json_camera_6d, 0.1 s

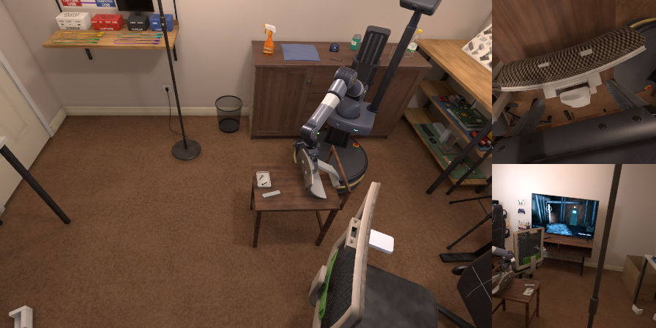R 385 -25 1523, 29 63 72, -7 -74 67, 110. Base. Camera 1783, 4 -67 -74
{"arm": {"position": [0.385, -0.025, 1.523], "rotation": [-0.954, 0.246, 0.171, -0.071, -0.740, 0.669], "gripper": 0.110}, "base": [0.000, 0.000, 0.000]}

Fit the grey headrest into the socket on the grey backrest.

{"arm": {"position": [0.389, -0.016, 1.533], "rotation": [-0.955, 0.245, 0.170, -0.071, -0.739, 0.670], "gripper": 0.110}, "base": [0.000, 0.000, 0.000]}
